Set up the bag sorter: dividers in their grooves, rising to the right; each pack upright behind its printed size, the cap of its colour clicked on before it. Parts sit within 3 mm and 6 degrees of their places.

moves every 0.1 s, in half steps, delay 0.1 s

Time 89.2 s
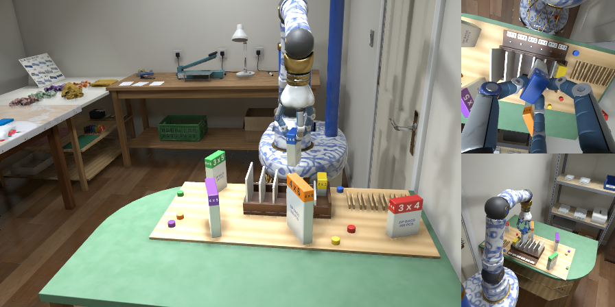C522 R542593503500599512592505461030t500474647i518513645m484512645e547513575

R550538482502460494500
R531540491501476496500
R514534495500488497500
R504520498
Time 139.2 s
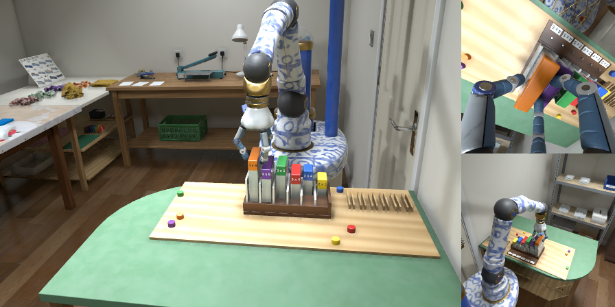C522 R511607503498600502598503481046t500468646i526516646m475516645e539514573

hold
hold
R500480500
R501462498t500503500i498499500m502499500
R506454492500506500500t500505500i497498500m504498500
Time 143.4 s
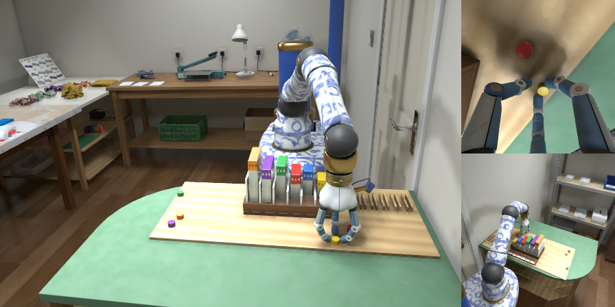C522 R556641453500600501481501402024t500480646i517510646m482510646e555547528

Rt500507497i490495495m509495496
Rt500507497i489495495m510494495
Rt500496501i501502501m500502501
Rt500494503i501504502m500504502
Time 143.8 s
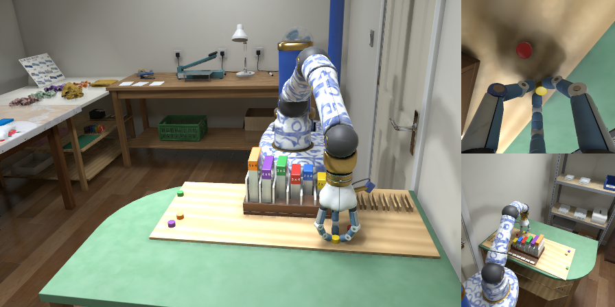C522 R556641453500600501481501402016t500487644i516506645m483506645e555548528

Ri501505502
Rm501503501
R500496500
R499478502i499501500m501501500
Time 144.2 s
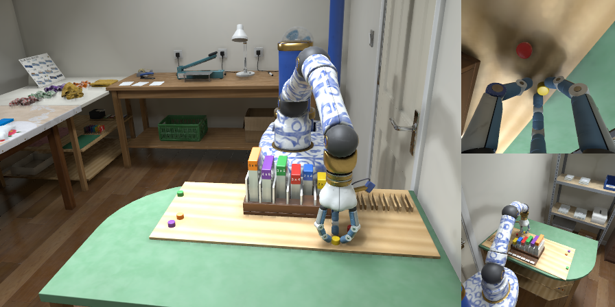C522 R556641453500600501481501402024t500481647i518511647m483511647e555547528

R499454504i499500500
R499426514m501499499
R502408528i498499499
R503410557497500500500m502498499
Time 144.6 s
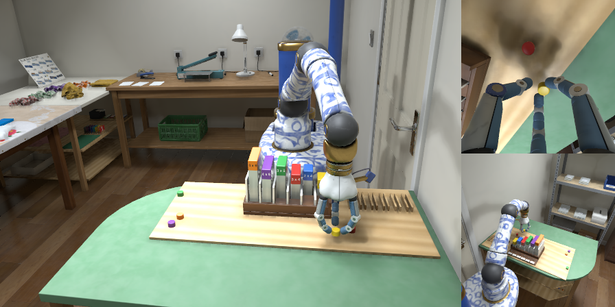C522 R556630455500600500481500402025t500481647i518511648m483511647e554540533

R507426582496500502500i498498499
R508448600496500502500
R508466608497500500500
R506476614497500500500i498499499
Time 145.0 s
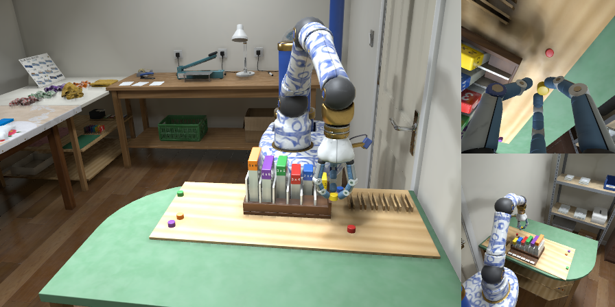C522 R557616472499600497481496402023t500481647i517510647m483510647e555523553

R508478615496500502500
R509478616496500502500
R508480615497500500500i498499499m502499499
R507492612497500500500
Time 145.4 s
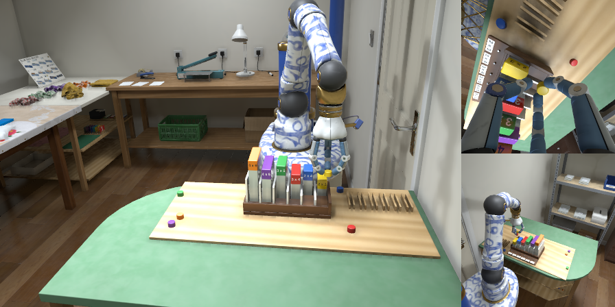C522 R559612496499600492481492402023t500481647i517510647m483510647e553513577

R506510604i497499499
R506542584499500502500i497500499
R505570558
R503588530500500500500
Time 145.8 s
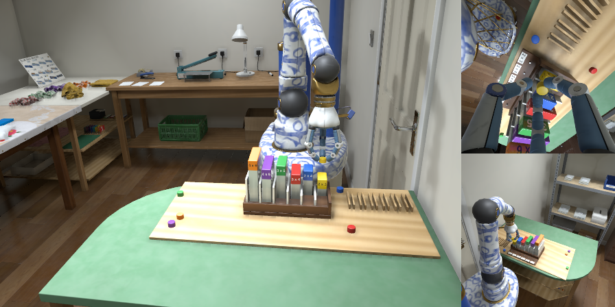C522 R560617515498599489481489402022t500481647i517509647m483509647e552510589

R502590511m503500499
R500576503
R499552502
R499524502m503501499
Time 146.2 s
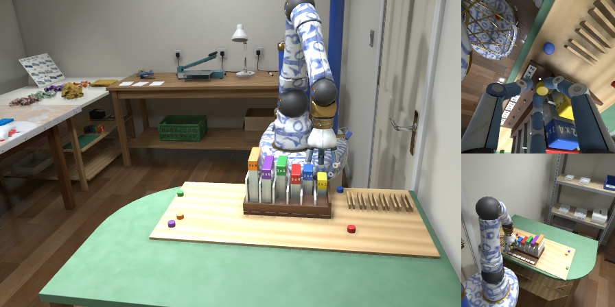C522 R561634518498599490481490402022t500481647i517509647m483509647e554512579

R500506500
R500500500
hold
Ri497500499
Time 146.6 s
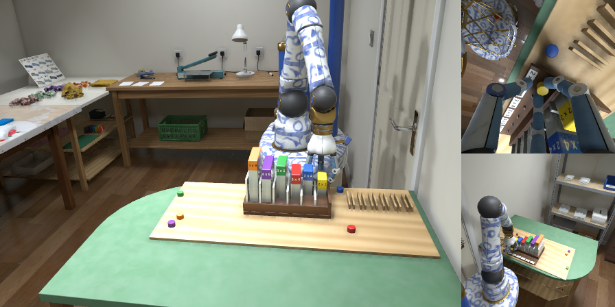C522 R560636518498599490481490402023t500481647i517509647m483510647e554512578

R499504502
R499508502m503499499
R498512499
R500510500
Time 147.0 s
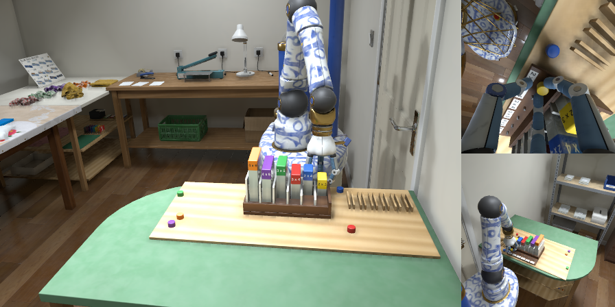C522 R560637518498599490481490402023t500481647i517509647m483510647e554513577

R500506500
Ri497500499
hold
hold
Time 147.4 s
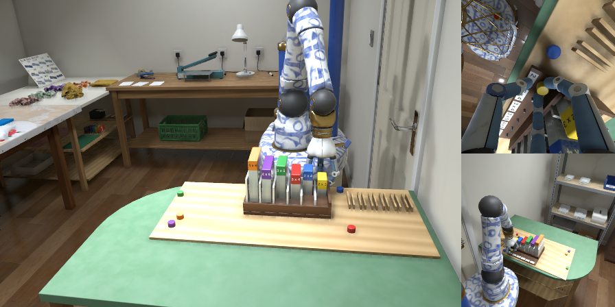C522 R560638518498599490481490402023t500481647i517510647m483510647e554513576

hold
R500502500
hold
R499502502
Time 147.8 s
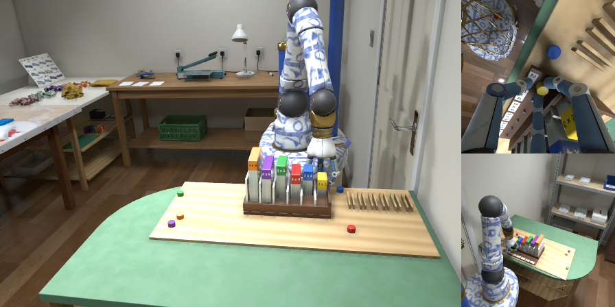C522 R560638518498599490481490402023t500481647i517510647m483510647e554513576

Rt500497500i499502499m500501499
Rt500495500i501503499m498502499
Rt500496500
Ri501502500m498502500
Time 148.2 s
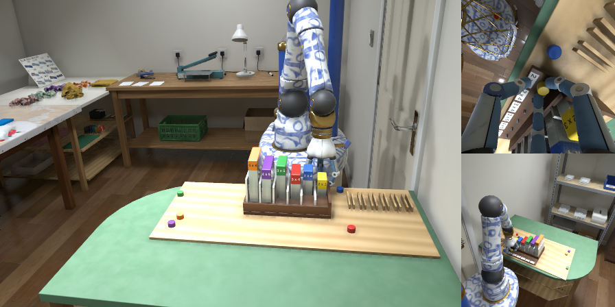C522 R560638518498599490481490402028t500477647i518512646m482511646e554513576

Ri501501500m498501501
R500494500i502500501
R500486500t500503500i499498501m501499501
R500482500t500505500i497497500m504497500
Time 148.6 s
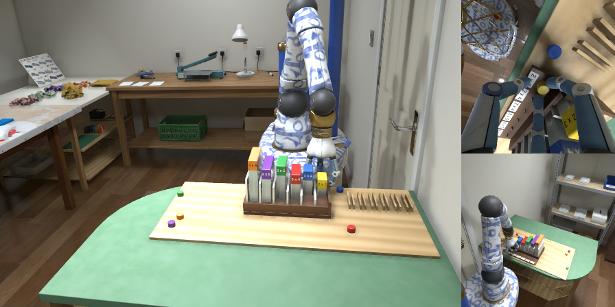C522 R560637518498599490481490402030t500477647i520512647m480512647e554513577

R500482500t500505500i496497500
R500488497497500500500t500505500i496497500m504497500
R499494494494500501500t500505500i496497500m504497500
R499498494494500501500t500505500i496497500m504497500
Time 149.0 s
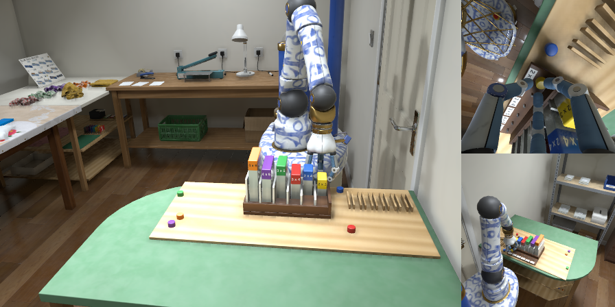C522 R560634517498599488481488403018t500484647i515509647m485508647e554512579

R500498497494500501500t500505500i495497500m505497500
R498500499494500501500t500504500i495497500m505498500
R498504499t500503499i496498498m504498498
R500508500t500508496i490494494m510494494
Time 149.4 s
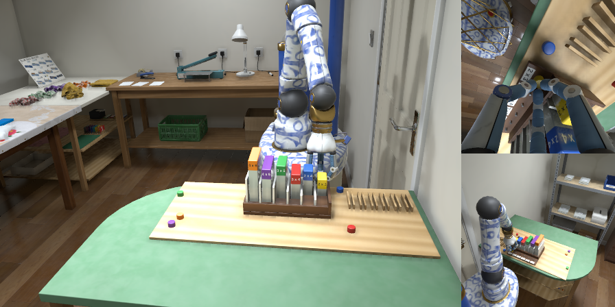C522 R560635517497599484481484403006t500489647i509506646m491506646e554512580

R500510500t500502499i497498499m502498499
R500510500t500504499i495497498m505497498
R500512500t500501500i498499500m502499500
R500518500
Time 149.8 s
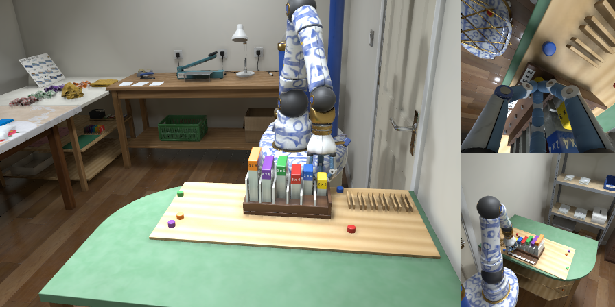C522 R560636517497599484481484403000t500491646i507503645m493503645e554512579

R500522500t500499501i502502502m498502502
R499524502i503503503m498503503
R499526502
R500528500t500499500i503504504m497503504
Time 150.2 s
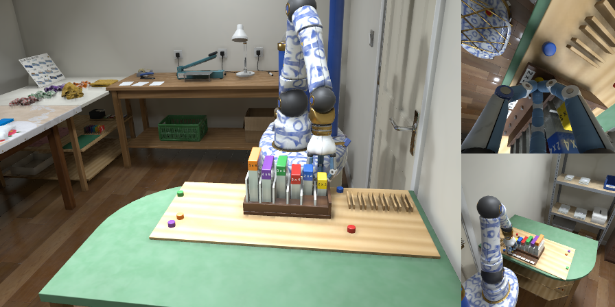C522 R560636517497599483481483403001t500490647i507503644m493503644e554512578

R498524499i504504504m497504504
R498512499m496504504
R500496500t500496500i508507505m492506505
R500482500t500491500i514510504m486510504
R498472499i515510503m487509502
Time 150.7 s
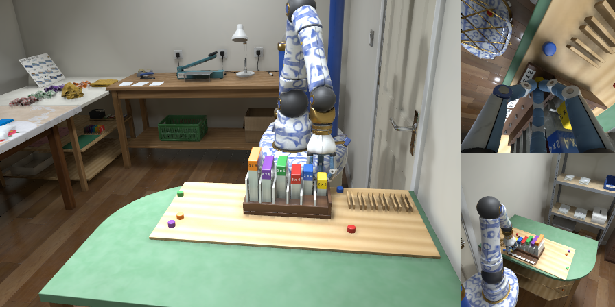C522 R560635517497599484481484403015t500486646i514509648m486509648e554512580

R499476502i505502499m496502499
Ri499498498m501498498
Ri496497498
hold
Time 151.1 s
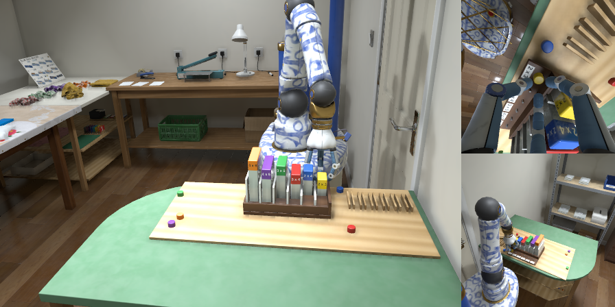C522 R560632517497599484481484403024t500481647i518511647m483510647e553511583

R500498500500502500500t500497500i501500499m498501499
R503482500501508498500t500493500i506503500m494503500
R506466499502518497500
R514464501502536494500t500496500
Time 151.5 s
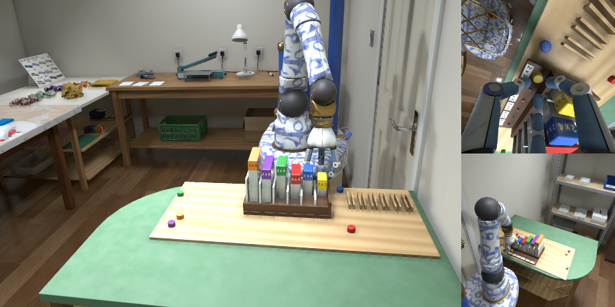C522 R561628517497599485475485404034t500475647i521512647m479512647e553511585

R523472499504554491500
R530482497507568490500
R532492496507574490500
R534500498507574490500
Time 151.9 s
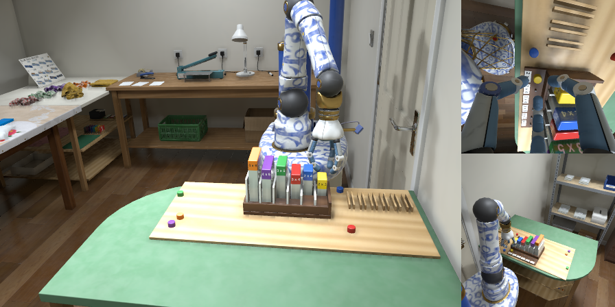C522 R566624517498599490434491425037t500474647i523513647m477513647e554511585

R533504499507574490500
R531508498508576493500
R531514498508576496500
R531522498508572496500
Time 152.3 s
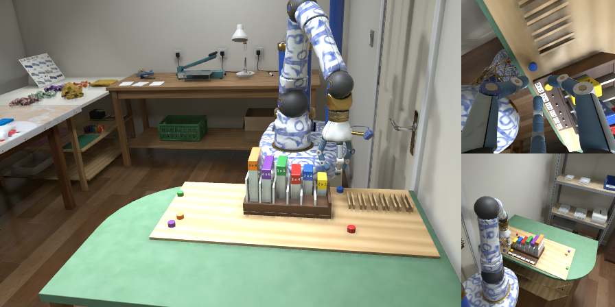C522 R573626516499600496405498470037t500474647i523513647m477513647e556512580

R528530498506566495500
R520538500505546496500
R511538498503526500500
R504524498500512500500
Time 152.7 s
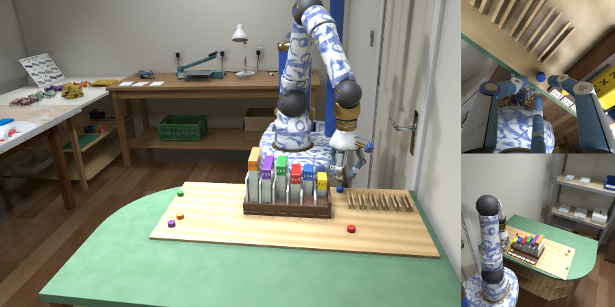C522 R578633516500600501400500505037t500474647i523513647m477513647e560514572

R500508500
R499500502
hold
R500502500
R500514500
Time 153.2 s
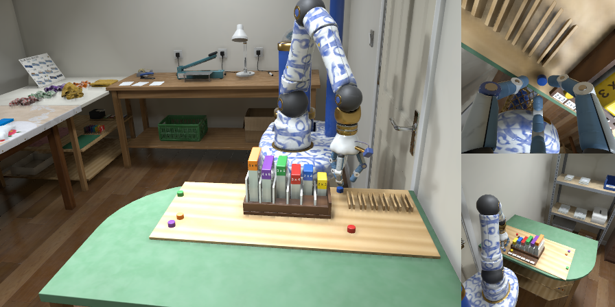C522 R578634516500600500400500507037t500474647i523513647m477513647e560515572

R500528500
R501536498
R500532500
R500518500
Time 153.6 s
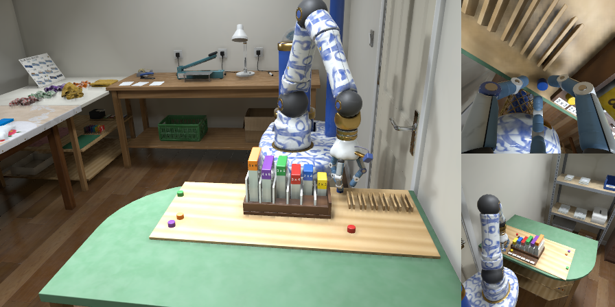C522 R578640516500600500400500507037t500474647i523513647m477513647e561517567

R500506500
hold
Rt500503500i497498500m503499500
Rt500505500i495497500m505497500
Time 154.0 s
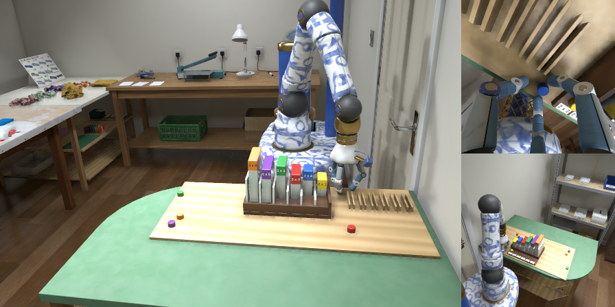C522 R578642516500600500400500506036t500474647i522513647m477513647e562517566

Rt500505500i495497500
Rt500501500i498499499m502499499
Rt500504499i494497498m506497498
Rt500502500i498499500m502499500
Rt500503499i496498499m504498499
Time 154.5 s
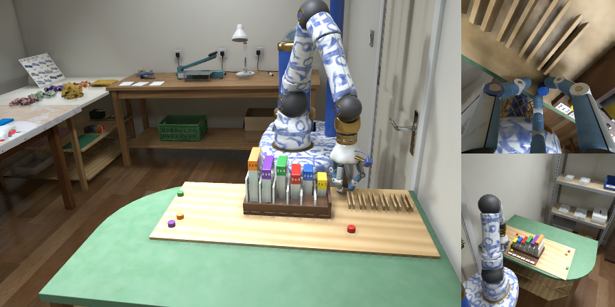C522 R578641516500600500400500506024t500480646i517510646m483510646e562517566

Rt500505498i491495496m509496496
Rt500500501i499500500m501500500
Rt500498501
Ri500503501m500502501
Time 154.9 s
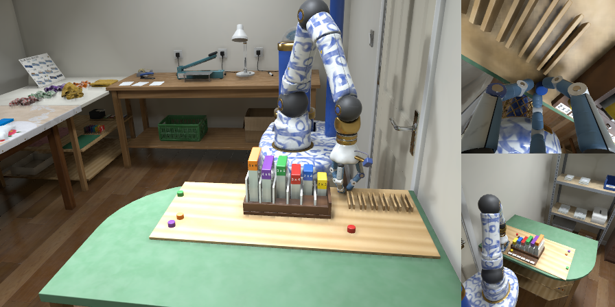C522 R578641516500600500400500506021t500482646i517508646m483508646e562517566

hold
Rm501501500
hold
R499494502
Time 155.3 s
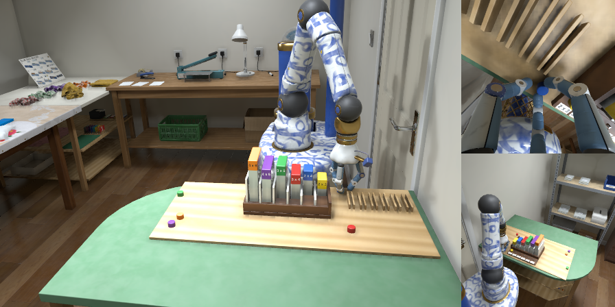C522 R578641516500600500400500506024t500481646i517510647m482510647e562517566

R497476500500498500500i499500499m502501499
R492454501500490500500m502500499
R480438503497470500500
R466434505496448502500i498500499
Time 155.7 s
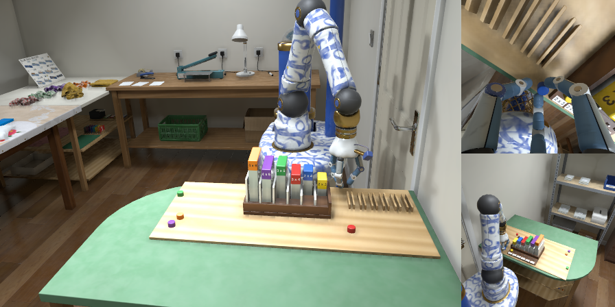C522 R576633516500600499400500497024t500481646i518510647m483510647e559514573

R458444507496434502500
R454460506495428504500
R451472506496426505500
R451480506496424505500
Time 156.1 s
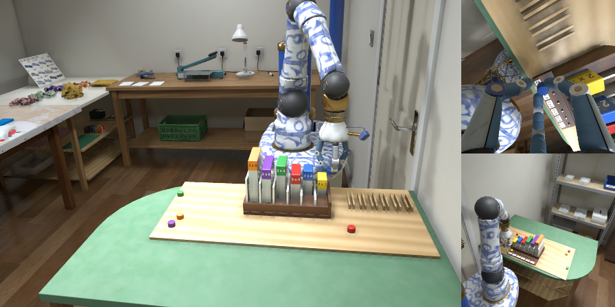C522 R566624518499600495414497449024t500481646i517510646m483510647e554511584

R451486506495424506500i498499499m502499499
R451494506497424508500
R452504507497426508500i497499500
R456518505497432508500
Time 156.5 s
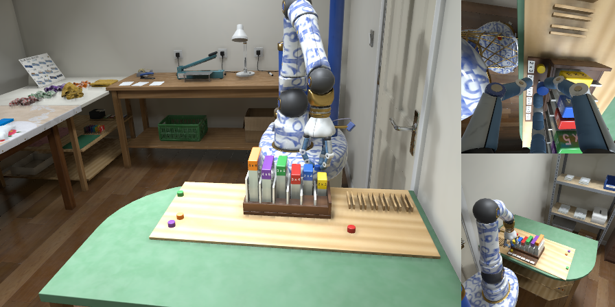C522 R557622519499600492448493415023t500481646i517510646m483510646e552510588

R466540505497446508500m503499500
R478556503498464506500
R489556502499482502500
R494544501
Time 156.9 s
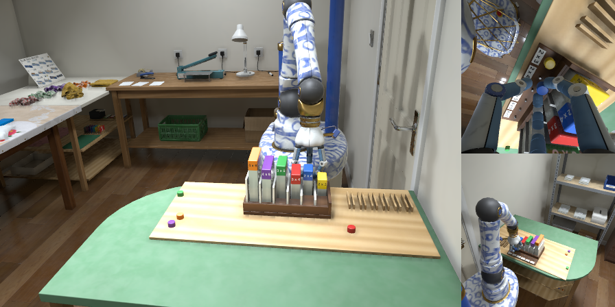C522 R551632520498599490480490402023t500480646i517510647m483509647e552511582

R499522502
Rm503500499
R502500501
Ri497500498m503500498
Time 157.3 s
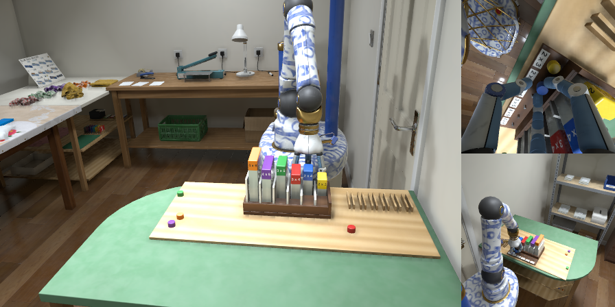C522 R551635520498599490481490402023t500480646i517510647m483509647e552512580

hold
hold
hold
hold
R501504498
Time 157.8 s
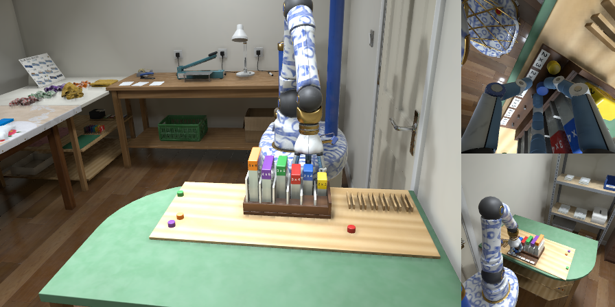C522 R551635520498599490481490402023t500480646i517510646m483509646e552512580

R500508497
R500510497502500501500
R500510500
hold
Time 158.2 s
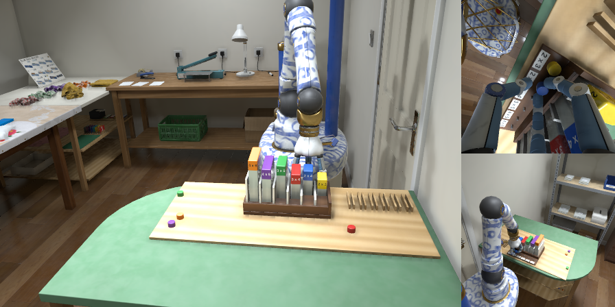C522 R551637519498600490481490402023t500480646i517510646m483509646e552512578

Ri496499500
hold
hold
Rm503500500
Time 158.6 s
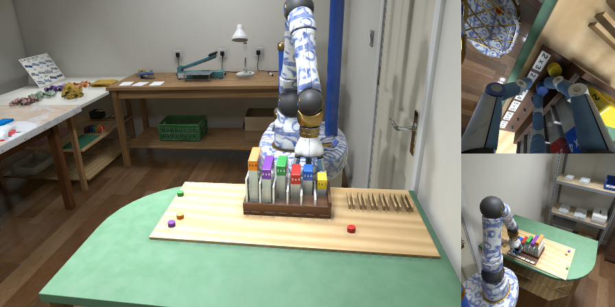C522 R551638520498600490481490402023t500480646i517510647m483509646e552512577

hold
R500502500
R500504500m504500499
R500506500i496500498
